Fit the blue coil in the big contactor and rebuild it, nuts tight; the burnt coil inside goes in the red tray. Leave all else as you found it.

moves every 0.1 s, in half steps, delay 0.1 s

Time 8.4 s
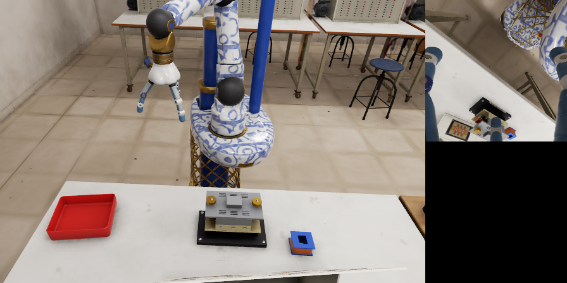C536 R466616453500600499598500519142t500418647i571541647m429541647e510545522

hold
R500494500
R500482500e500482500
R500466500e500464500
R500454500e500456500
R500446500e500458502
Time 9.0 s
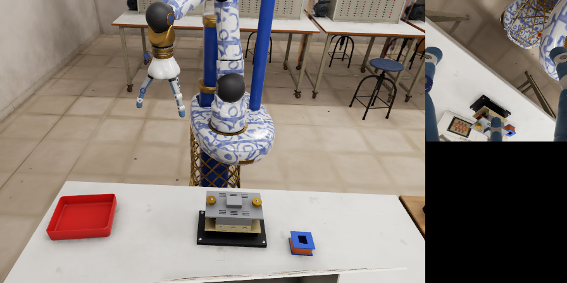C536 R466611453500600499598500519142t500418647i571541647m429541647e510542522

R500452500e500460500
R500460500e500460500
R500462500e500460498
R500462500e500460500
R500464500e500460500
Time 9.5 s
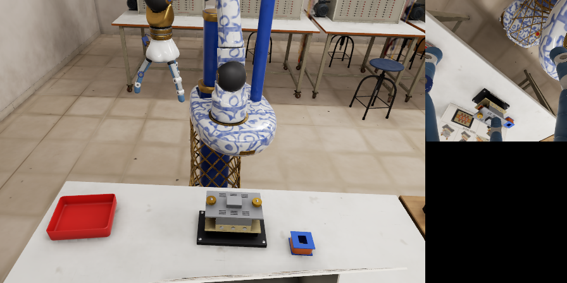C536 R466599453500600499598500519142t500418647i571541647m429541647e510531522

R500476500e500462498
R500490500
hold
hold
hold
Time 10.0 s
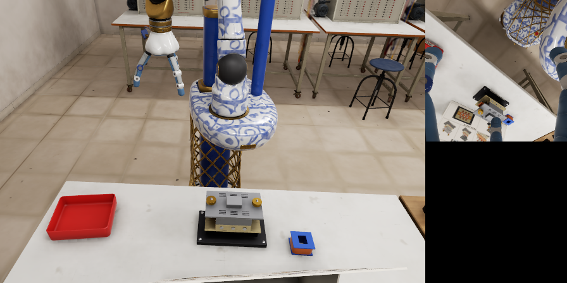C536 R466595453500600499598500519142t500418647i571541647m429541647e510523521

hold
R500498500496506502500
R500498500492512504500
R500500502490522506500
R502500500488532506500
R502500500488542504500
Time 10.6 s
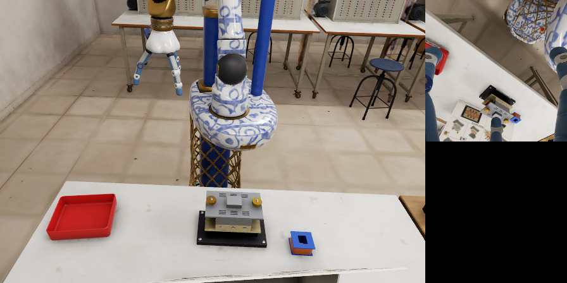C536 R466595453497600494599504509142t500418647i571541647m429541647e510524525

R500500502488552500500
R500500500486558498500
R500500500484562498500
R502498502484562498500
R502500502486562496500
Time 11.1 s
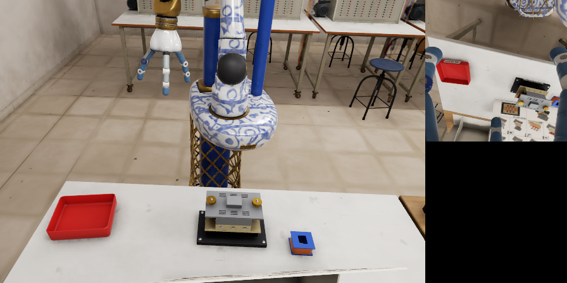C536 R466595453491598485592502460142t500418647i571541647m429541647e515526531

R500500500486560494500
R500500500488554492500
R500500500492544492500
R500500500494536492500
R500500500496526494500
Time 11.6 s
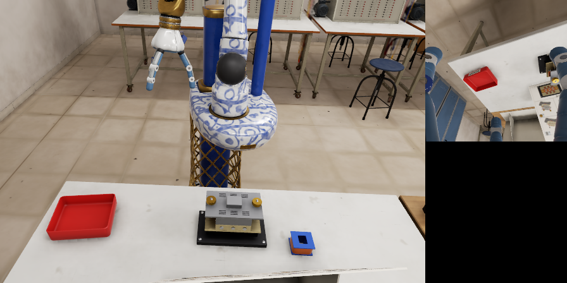C536 R466595453487597479556490418142t500418647i571541647m429541647e520526533

R500500500498516498500
hold
hold
hold
R498498498524500484500t500505500i495497500m505497500
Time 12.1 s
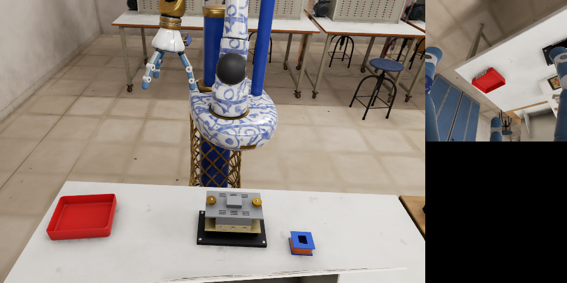C536 R466595453486597479547488413142t500418647i571541647m429541647e521526532

R496498496544500473500t500511500i491495500m509495500
R496500490532500478500t500511500i490494500m510494500
Rt500509500i491495500m509495500
Rt500507500i491495500m509495500
Rt500505500i491495500m509495500
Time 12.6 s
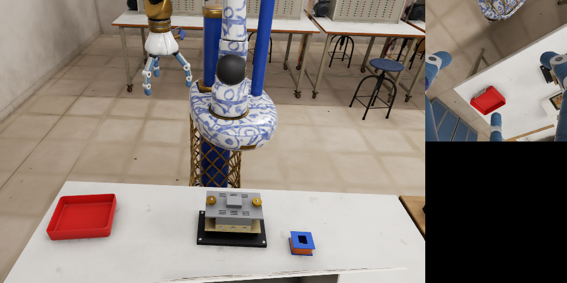C536 R466594453500600499546499411122t500431647i560534647m440534647e516522516

Rt500505500i491495500m509495500
Rt500506500i491495500m509495500
Rt500508500i491495500m509495500 B500499500
Rt500508500i490494500m510494500 B503491500
Rt500508500i490494500m510494500 B508477500
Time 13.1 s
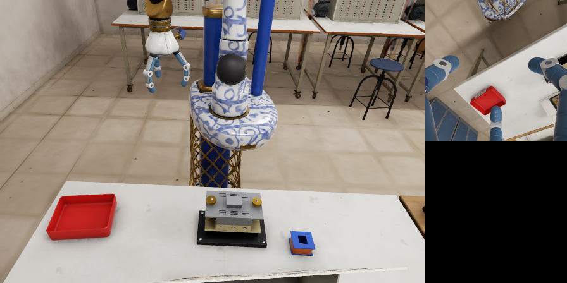C536 R466594453500600499546499411095t500441647i546527647m454527647e516522516

Rt500508500i490494500m510494500 B512466500
Rt500508500i490494500m510494500 B513464500
Rt500509500i489494500m511494500 B510472500
Rt500512499i489494499m510494499 B505487500
Rt500512499i495497499m505497499
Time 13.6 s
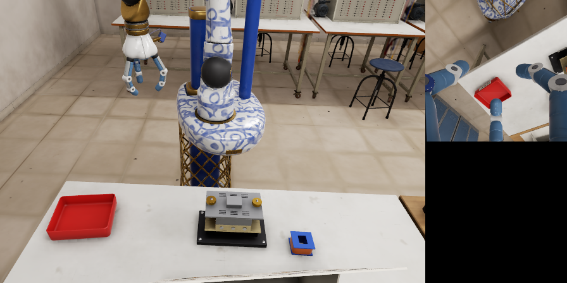C536 R451595445501600500546499411063t500454647i531518647m469518647e503522508

Rt500512500i496498500m504498500
Rt500508500i499500500m501500500
Rt500508498i486492495m514492495
Rt500502500i499499500m501499500
Rt500504499i496497499m505497499
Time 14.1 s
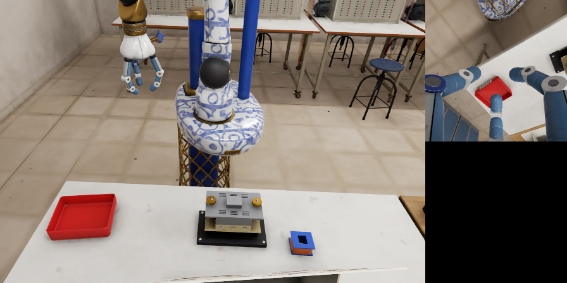C536 R451594445500600499546499411033t500471645i519511645m481511645e502522507

Rt500515495i486492493m515491493
Rt500499501i503501501m497501501
Rt500497502i508504503m492504503
R502500498500502500500t500493503
R512506490500516500500
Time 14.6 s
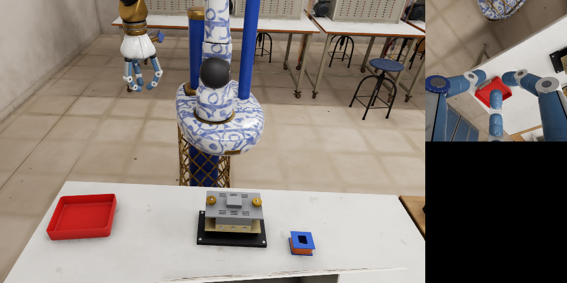C536 R451594445500600499546499411029t500474646i518510645m482510645e502522507

R526514480500534500500
R549524463500562500500m499501500
R571534447502588500500
R581540437502604500500
R585542435500610500500
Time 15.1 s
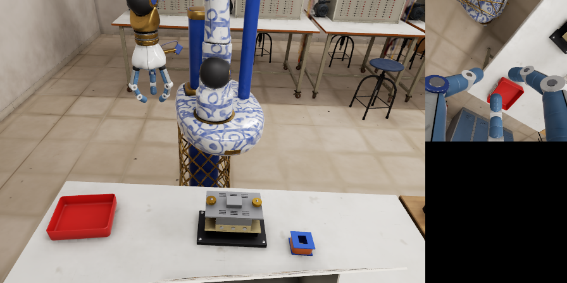C536 R462600437500600500503500400039t500473647i524513647m476514647e503522505

R589544435498612500500
R589544435500612500500
R589544433500612500500
R589544431498614502500
R589542433498614502500
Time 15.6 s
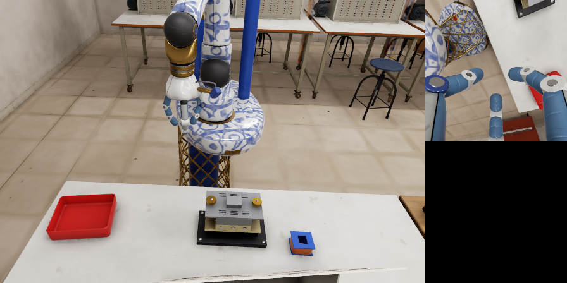C536 R485612418500600501415500448039t500473647i524513647m476514647e503522492

R587542433498612500500
R589544431496612500500
R589544431496614500500
R589544433498614500500
R585542435498608502500
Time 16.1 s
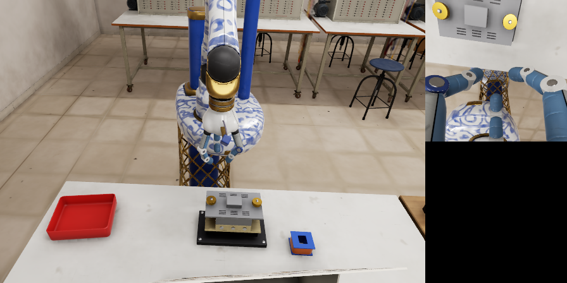C536 R509623400500600501413499549039t500473647i524513647m476514647e506525472

R565532451498582502500
R544522467496556500500
R532516474496542500500
R530516474500540500500e550518481
R530516474500540500500e588524487
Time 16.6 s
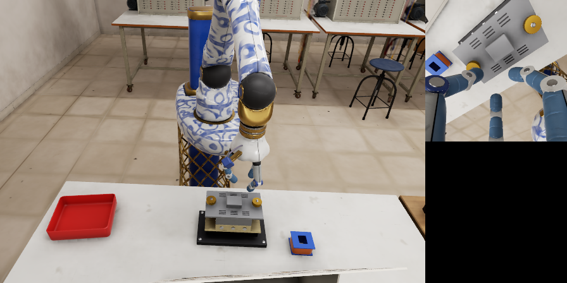C536 R526632387500600500470499595039t500473647i524513647m476514647e517533457

R530514476498538500500e608532496
R526510478498534500500e600536499
R514504486498520502500e560524501
R502500494498506502500e520508502
hold
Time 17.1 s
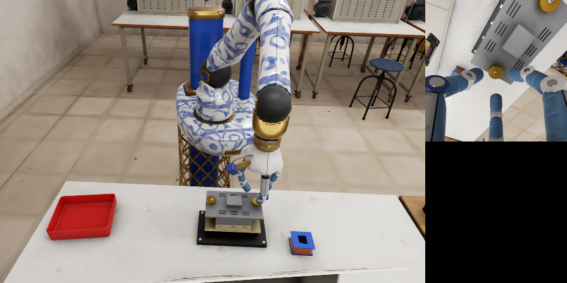C536 R533635382500600500497500600039t500473647i524513647m476514647e536540456

hold
R504512502e510506500
R504526506e522512498
R502532504e528518494
R500530502t500503500i497499500m503498500e526518492
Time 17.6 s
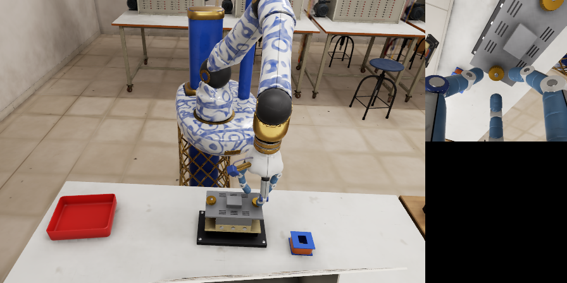C536 R533638382500600500497500600039t500473647i524513647m476514647e539541456

R500526500t500508500i492496500m508496500e518514494
R500520500t500512500i489494500m511494500
R500510500t500512500i489494500m511494500
Rt500502499i496498498m504498498
Rt500506495i490495493m510493493
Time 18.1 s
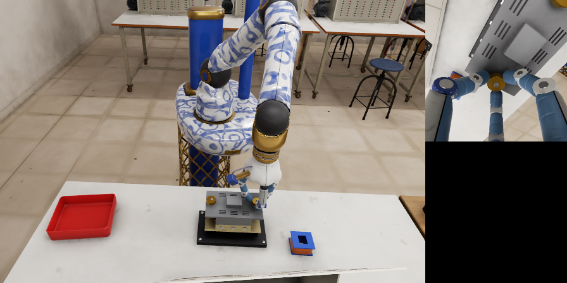C536 R533644382500600500497500600022t500482648i516509648m483510648e543544454

Rt500512492i483491488m518489488
R498500500500492500500t500510495i487493492m514491492
R500500500500452498500i488494494
R500498500500406498500m513492493
R500498500500386500500i488492493m515493492
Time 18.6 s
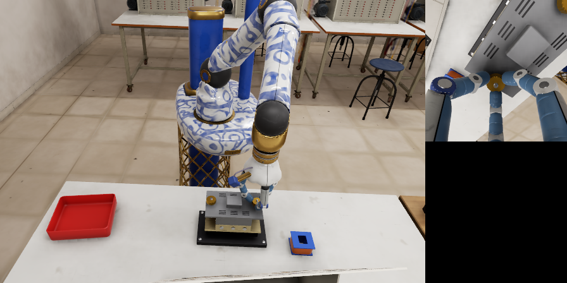C536 R533644382500600500482500598020t500482645i515509646m483508646e541544453

R500500500500384500500t500512495i486490492m517492491
R500498502500382498500t500513494i485489491m519491490
R500498502500380498500t500514493i483489490m520491489
R500500502500382498500
R500500502500382498500m519491489
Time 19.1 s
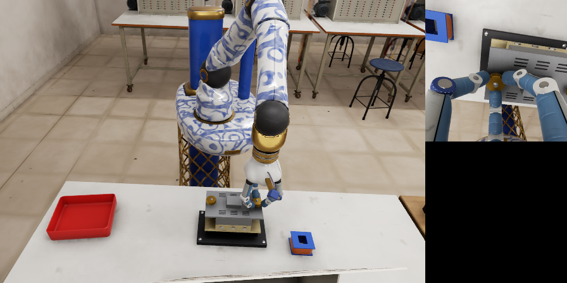C536 R533644382500600500404500528020t500482646i515509646m484508646e532540452

R500498502502382500500
R500498502502382500500
R500500502500382498500
R500500502500380498500
R500498502500382498500
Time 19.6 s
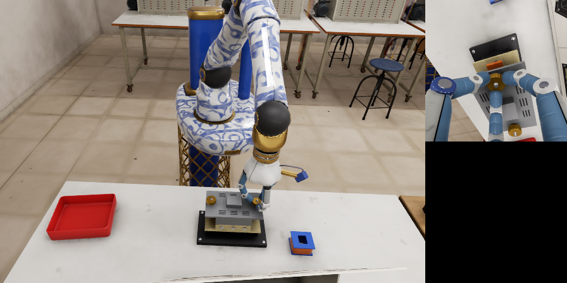C536 R533644382500600500433500426020t500482645i515509646m484509646e524538451

R500498500502382498500
R500500500502382498500
R502500502500382498500
R502498502500382498500
R502500500500382500500i484488490
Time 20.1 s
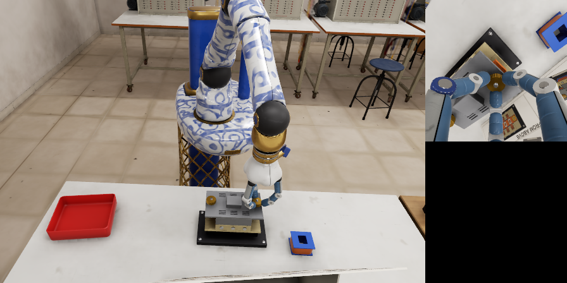C536 R533644382500600500537500407020t500482645i515509646m484509646e517538449

R502500500500382500500
R502498500500382498500
R502500500500382498500
R502500500500382498500
R502498500500382498500
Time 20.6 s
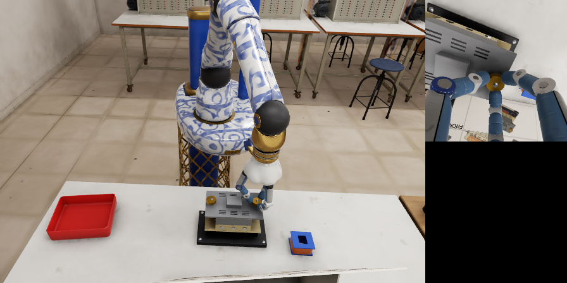C536 R533644382500600500600500503020t500482645i515508646m484508646e508538447

R502498500500382498500e480504494
R504498500500382500500
R504500500500382500500
R504500500500382498500
R504498500500382498500
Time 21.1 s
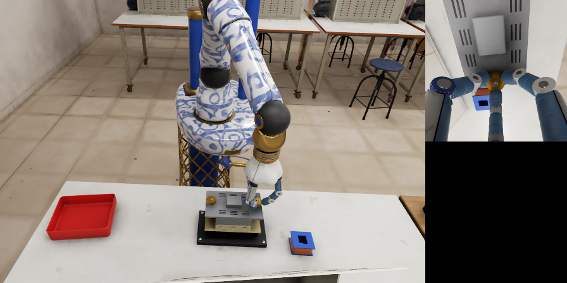C536 R533644382500600500541500591020t500481646i516507646m485508645e502540444

R504498502500382498500
R504498502500390498500t500511495i486492493m513493493
R504498500500430498500t500504499i495497498m504497498e470512492
Rt500499500i499500500m499500500
Rt500498500i500500499m499500500e486506496
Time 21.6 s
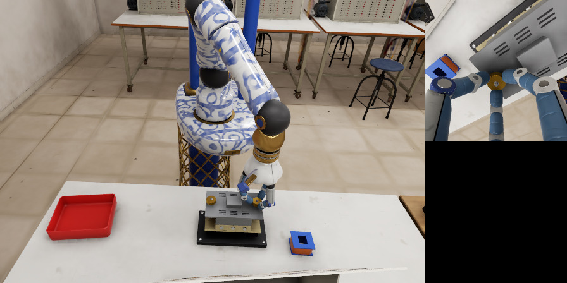C536 R533644382500600500457500590021t500481646i518508647m485509646e495542442

R504500502500510498500t500498500i501500500m498500500
R500502500500552500500t500497500i500500499m498501500
R500502500500596502500t500494500i504503499m494503500
R502500500500616502500i504504499m494504500
R500498500500618500500t500496501i504504500m495503501
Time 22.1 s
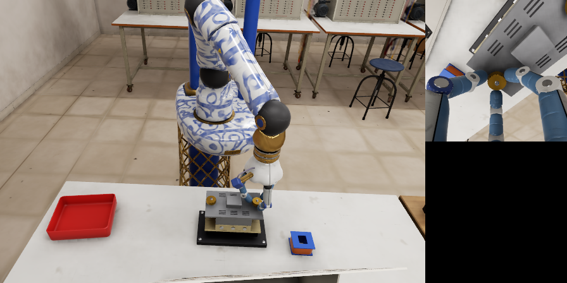C536 R533644382500600500493500600028t500477646i521510646m482510646e496542443

R498498500500618500500i502502501m497502501
R498500502502618502500
R500500500502618502500t500499500
R500500500500618502500i499500500m499500500
R500500500500618502500
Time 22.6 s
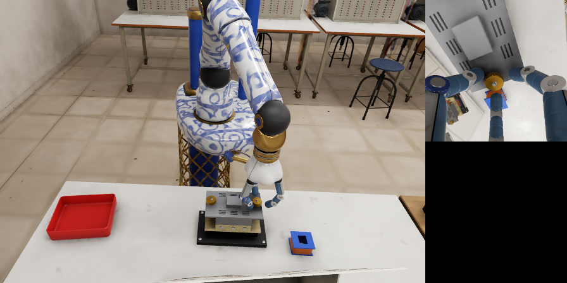C536 R533644382500600500586500550038t500473647i525513647m477514647e504539446

R500500500500618502500
R500500500500616502500
R498500500500616500500
R498498500500618500500
R498500500500618502500
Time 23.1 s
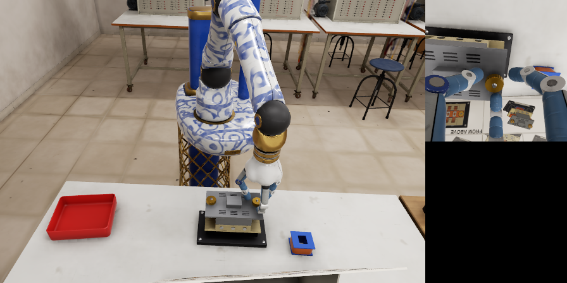C536 R533644382501600500576499436039t500472647i524514647m476513647e513538448

R500500500500618502500
R500500500500618502500
R500500500500616502500
R500500500500618502500
R498500500500618500500
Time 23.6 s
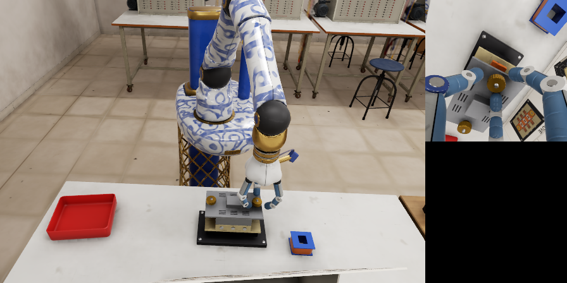C536 R533644382500600500476500403039t500472647i524514647m476513647e521538450

R498500500500618500500
R500498500500616502500
R500498500500616502500
R500500500500618502500
R498500500500618502500
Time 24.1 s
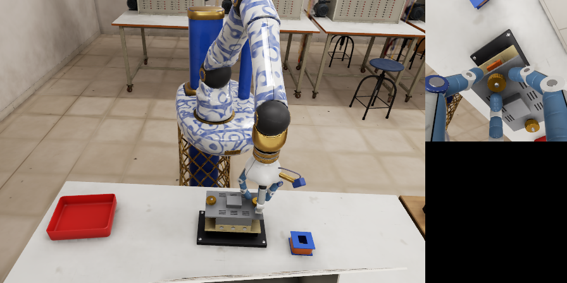C536 R533644382500600500405501468039t500472647i524514647m476513647e526539451

R500500500498618502500
R500500500498618502500t500503500i497498500m503499500
R500500500500618502500t500505500i495497500m505497500
R500500500500618502500t500505500i495497500e524508504
R500500500500618502500t500505500i495497500m505497500
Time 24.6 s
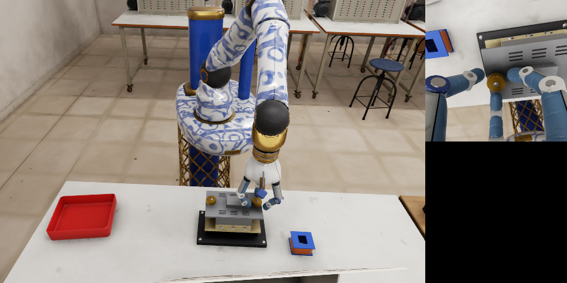C536 R533644382500600500430500571034t500475647i522512647m479513647e534541453

R498498500500610500500t500505500i495497500m505497500e534512506
R500498500500568500500t500505500i495497500m505497500
R500500500500524502500t500505500i495497500m501500500
Rt500503498i493497497m505497497
Rt500509495i486493492m513492493
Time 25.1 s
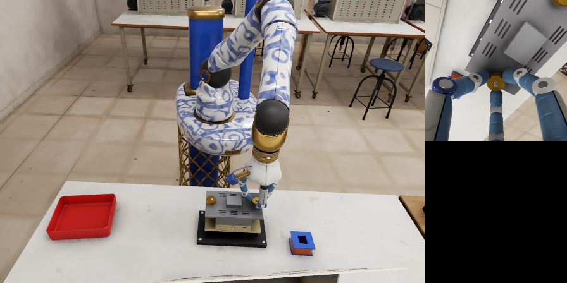C536 R533644382500600500498500600022t500481647i517509648m484510648e540543454

R500500500500490500500t500514492i479490487m520487488
R500500500500450498500t500515492i479489486m520487487
R500500500500406498500t500515493i479489487m520488488
R502498500500386498500i480488488
R502498500500382500500i481488488m521490488
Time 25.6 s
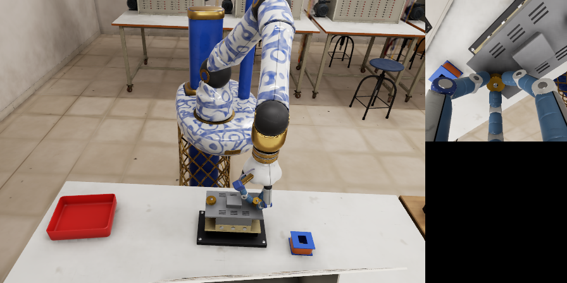C536 R533644382500600500462500592019t500482646i514509646m484508646e537542453

R502498502500382500500
R502498502500382498500
R502500502500384498500
R502498502500382498500
R502498502502380498500
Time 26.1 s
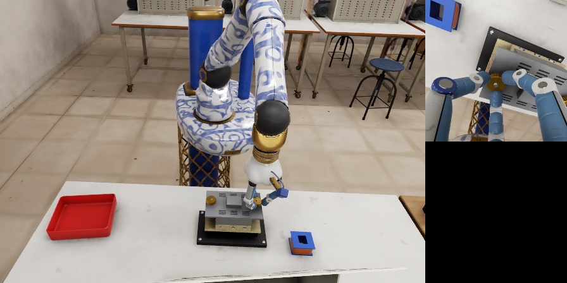C536 R533644382500600499400500507019t500482646i515508646m485509646e529539452

R502500502502382498500
R502500502500382498500
R502498502500380498500
R502498502500380498500
R502500502502384498500
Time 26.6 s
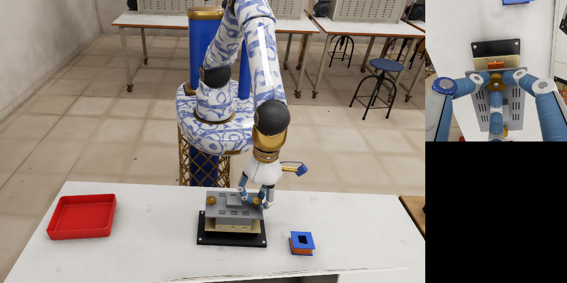C536 R533644382500600500451500413019t500483646i515509646m484509646e521538450

R502500502502382500500
R502500500500382498500
R502498502500382498500
R502500502500382498500
R502500502500382498500
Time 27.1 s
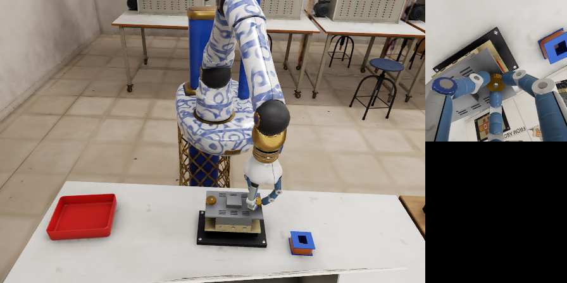C536 R533644382500600499556500417019t500482646i514509646m484509646e514538448

R502498502500382498500
R502500500502382500500
R504500500500382500500
R504498500500382498500
R504498502500382498500
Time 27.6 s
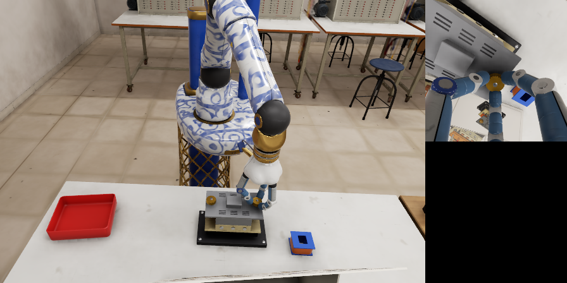C536 R533644382500600500599500514019t500481646i515508646m484508646e507538446

R504500502500382498500i481489488m521492488
R504500502500380498500
R504498500500382498500
R504498500500382498500m519491489
R504498502500382498500
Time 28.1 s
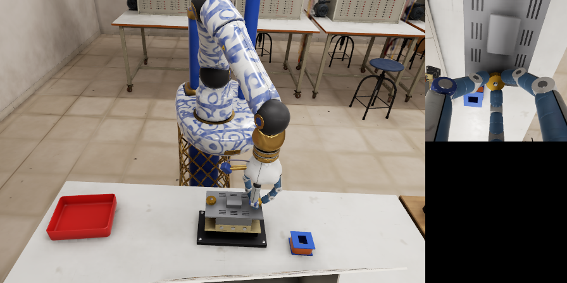C536 R533644382500600500531500595019t500481646i517507646m486509646e499540444

R504498502500390498500t500512494i483493491m513492492
R504498502500432498500t500504499i494497498m504497498
R504498502500476500500t500499500i500499500m499500500
Rt500498500i501500500m499500500
R504500500500510500500t500498500m498501500
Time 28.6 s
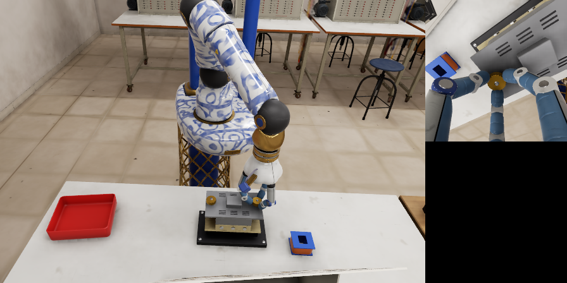C536 R533643382500600499457500590023t500481647i519508648m486510646e493543442

R502502500502552500500t500497500i500500499m498501500
R500502502502594500500t500494500i503503499m494503500
R500500502500616500500t500494500i504506498m493503500
R500498500500618502500m493503500
R498500500500618502500t500498500i502503500
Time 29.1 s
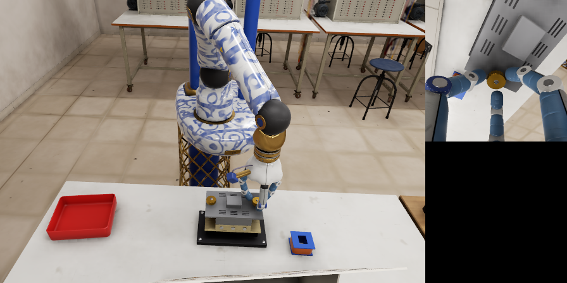C536 R533643382500600500526500596035t500474646i523512646m480513646e499540444

R498500500500618502500i500501501
R500500500500618502500
R500500498500618500500
R500500500500618500500
R498500502502618502500
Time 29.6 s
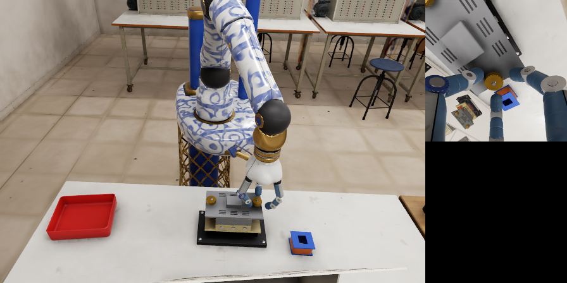C536 R533644382500600499595500530039t500473646i524514647m476514646e506539446

R500498500502618502500
R500498498500616502500
R498500500500616502500
R498500502500618502500
R500500500500618502500
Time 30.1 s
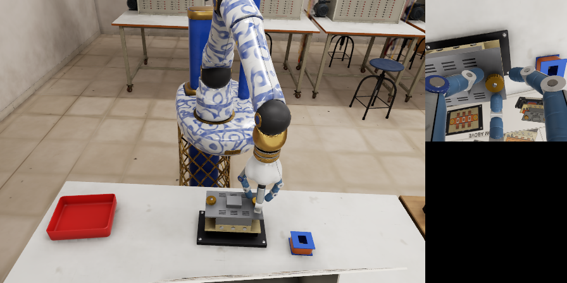C536 R533643382500600500569500428039t500473646i524514647m476514646e513538448

R500500500500618502500
R500500500500618500500
R498500500498618500500
R498500500500618502500
R500500500500618502500
